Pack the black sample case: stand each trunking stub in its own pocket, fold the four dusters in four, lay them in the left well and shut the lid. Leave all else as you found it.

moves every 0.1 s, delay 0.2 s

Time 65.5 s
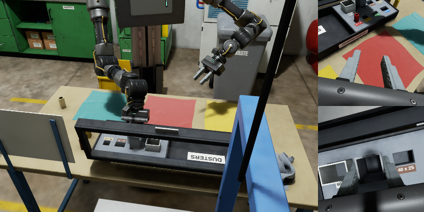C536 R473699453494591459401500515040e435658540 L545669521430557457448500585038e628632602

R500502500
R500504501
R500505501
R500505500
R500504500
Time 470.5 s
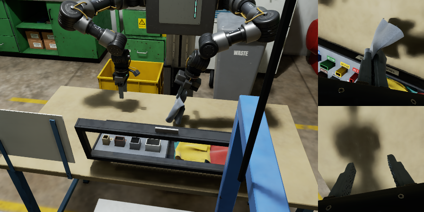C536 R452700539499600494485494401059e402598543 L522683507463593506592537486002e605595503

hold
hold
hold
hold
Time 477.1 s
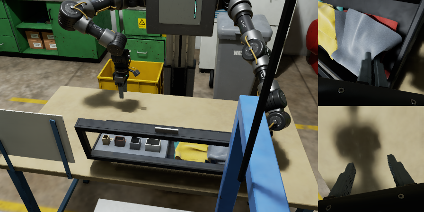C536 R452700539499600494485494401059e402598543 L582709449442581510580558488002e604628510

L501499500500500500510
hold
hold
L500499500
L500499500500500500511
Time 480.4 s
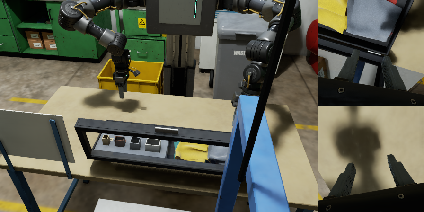C536 R452700539499600494485494401059e402598543 L577672445486596476598511485063e623585508

L486482497495499496527
L488485498495499497500
L491490499497500498500
L496494499498500499500
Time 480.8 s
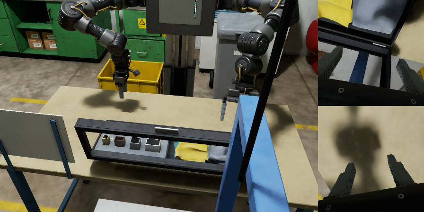C536 R452700539499600494485494401059e402598543 L572666444490595469599505485104e619581507

hold
hold
hold
hold
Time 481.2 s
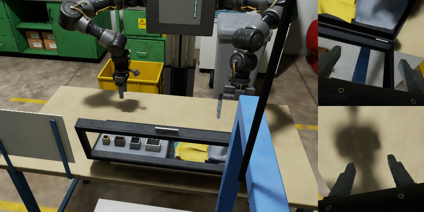C536 R452700539499600494485494401059e402598543 L571664444492594467599504485104e618580507

L495498500499500500500e496495500
L489494500497500500500
L480489500493500500500
L473485500490500500500
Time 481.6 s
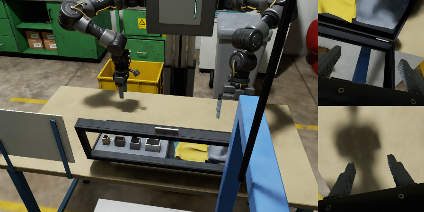C536 R452700539499600494485494401059e402598543 L569663444491593465599503485104e617578507

L468483501489500501500
L467481501489500501500
L466481500488500501500
L466481500488500501500
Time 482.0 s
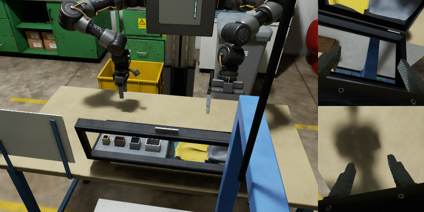C536 R452700539499600494485494401059e402598543 L556656444491587452599502485104e612575506

L466482500488500501500
L466482498488500501500
L466484495488500501500
L466486492489500501500
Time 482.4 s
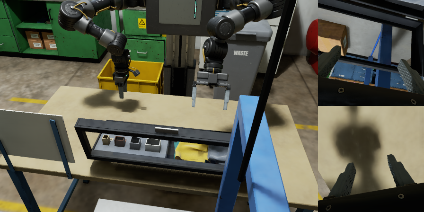C536 R452700539499600494485494401059e402598543 L542649443490577438599500484104e603573506

L465488489489500502500e468498499
L465490487489500502500
L465490485489500502500
L465490486489500502500
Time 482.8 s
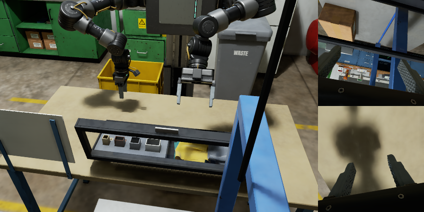C536 R452700539499600494485494401059e402598543 L526643438488565425599500485104e591572505

L467490487489500502500
L470491488490500501500
L477493490492500501500
L485495494495500501500
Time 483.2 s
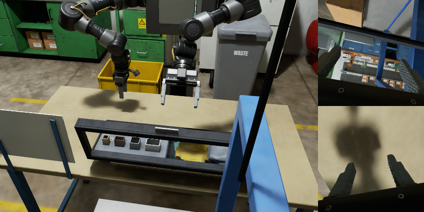C536 R452700539499600494485494401059e402598543 L514640433487555417599500485104e578575506

L492497497
hold
hold
hold
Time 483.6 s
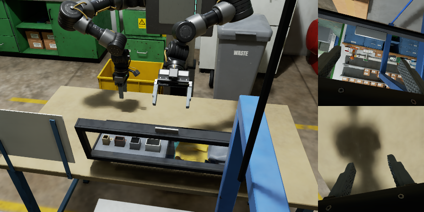C536 R452700539499600494485494401059e402598543 L509638431487551415599500485104e574577506

hold
L499503497499500500497
L498507493
L497513488498500500500
L497516485497500501500
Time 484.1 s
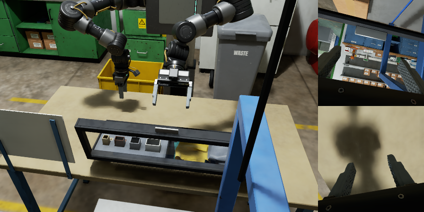C536 R452700539499600494485494401059e402598543 L509639430487550415599500485101e573578506

L496518484497500501500
L496516484
L496514486498500500497
L497511487
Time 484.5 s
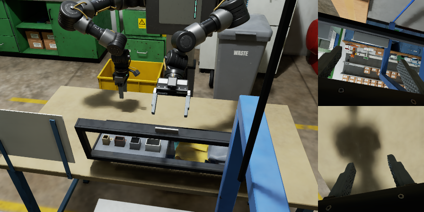C536 R452700539499600494485494401059e402598543 L508647423487547413599500485101e570585506

L498509488
L498508489
L498508490
L499507489
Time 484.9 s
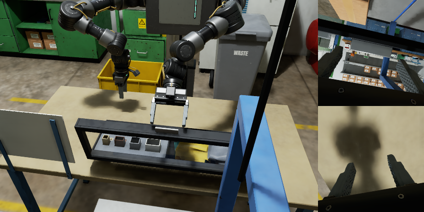C536 R452700539499600494485494401059e402598543 L506650418487546412599500485098e566590506

L498506492
L499504494
hold
hold
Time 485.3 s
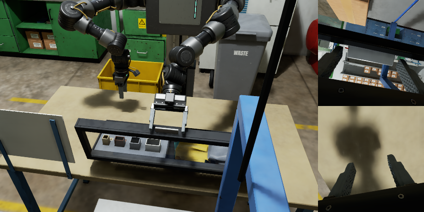C536 R452700539499600494485494401059e402598543 L506653414487546412599500485098e563594507

hold
hold
L500500500500500500496
hold
hold
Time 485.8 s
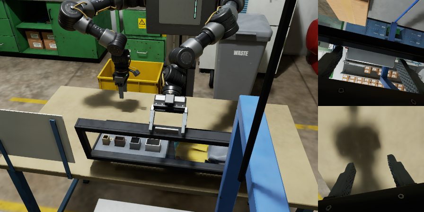C536 R452700539499600494485494401059e402598543 L506654414487546412599500485098e563594507

L500499500500500500496
L500499500500500500496
L500500500500500500496
L500500501500500500496
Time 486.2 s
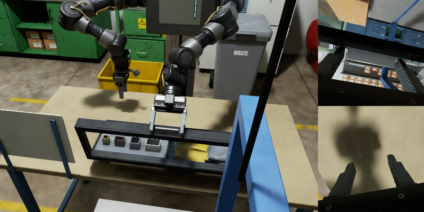C536 R452700539499600494485494401059e402598543 L506653414487546412599500485090e563594507

L501500501500500500496
L501499500500500500496
L500500500500500500496
L500500500500500500496
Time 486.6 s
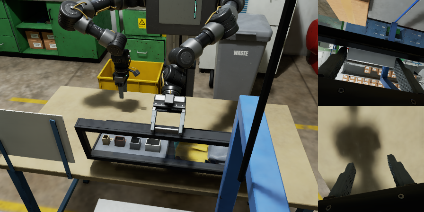C536 R452700539499600494485494401059e402598543 L506654414487546412599500485082e563594507

L500500500500500500496
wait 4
L501500502
L501499505
L502498509
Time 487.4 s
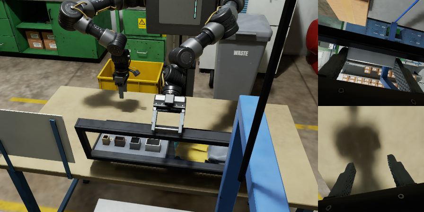C536 R452700539499600494485494401059e402598543 L506654414487546412599500485080e563594507

L503497514499500500500
L503496520
L504496522e510487498
L504497522501501500500e511487498
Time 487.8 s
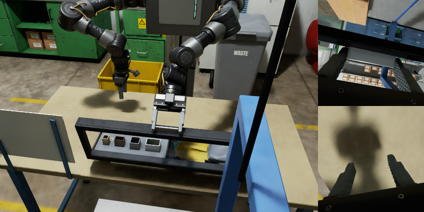C536 R452701539499600495485495401059e401598543 L506653416487544411599500485080e566592506

L504498521500501500500e510490497
L504499522
L504500522
L504501522
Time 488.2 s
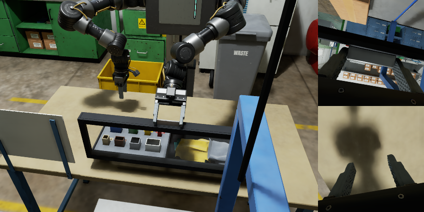C536 R452701539499600495485495401059e401598543 L507651425486543411599500485080e570587505

L504502521500499500500
L504502521
L504503521
L504504521
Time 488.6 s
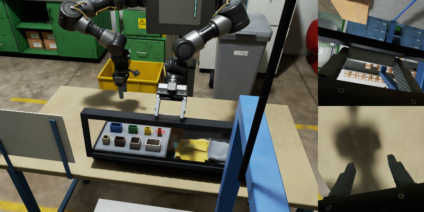C536 R452700539499600495485494401059e402598543 L509651432486541410599500485080e573586505

L504505521501500500500
L504506521
L504506520501500500500
L504507519501500500500
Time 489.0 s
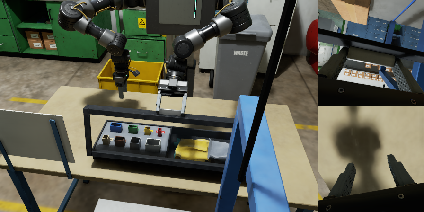C536 R452700539499600495485494401059e402598543 L510652439486541410599500485080e575587505

L504508519
L503509519501500500500
L503509519e498508499
L503510519501500500500e496509499
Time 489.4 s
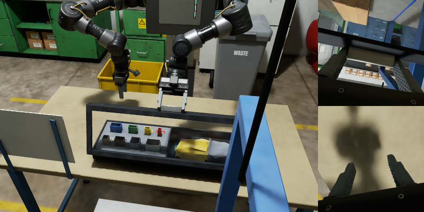C536 R452700539499600494485494401059e402598543 L511654447486540409599500485080e575590504

L503510518
L503510517
L503509514
L502508510
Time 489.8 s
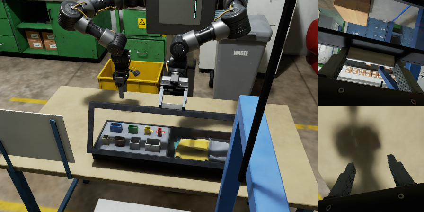C536 R452700539499600494485494401059e402598543 L512657454486538409599500485080e574594504

L501506507501500500500
L501505504
hold
hold
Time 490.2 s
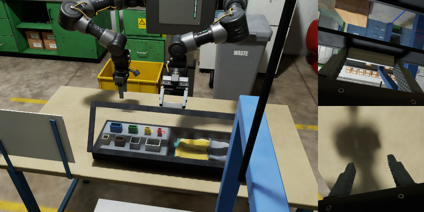C536 R452700540499600494485494401059e402598543 L512658457486538409599500485080e574597505

hold
L500503501e509514499
Le518528499
Le521534500
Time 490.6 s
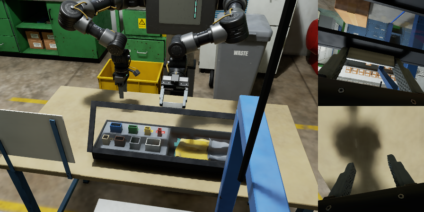C536 R452700540499600494485494401059e402598543 L513658457486539409599500485080e575599504

Le520531501
Le520530503
Le518527505
Le517524504
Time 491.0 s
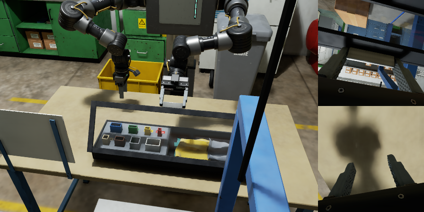C536 R452700540499600494485494401059e402598543 L513658458486539409599500485080e583611505

Le514519504
L501503502
L501505505
L501508509
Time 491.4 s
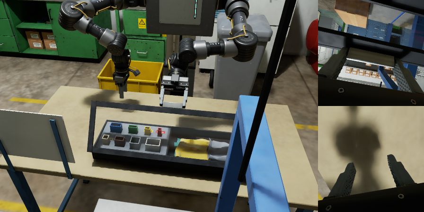C536 R452700540499600494485494401059e402598543 L513658458486539409599500485080e588619506

L502510512501500500500
L502512514500500500500
L502513514
L502514515
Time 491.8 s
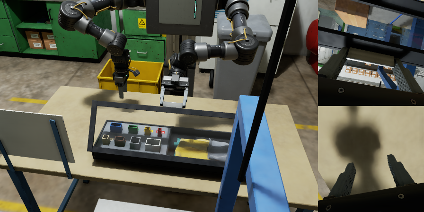C536 R452700539499600494485494401059e402598543 L513661461486538409599500485080e589623507

L502515515501500500500
L502516515
L502516514
L502516513500500500500
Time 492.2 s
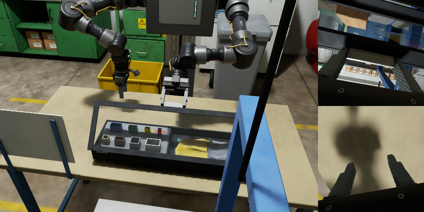C536 R452700539499600494485494401059e402598543 L514665467486536408599500485080e589629509

L502516512
L502516512
L502517511
L502517511500500500500
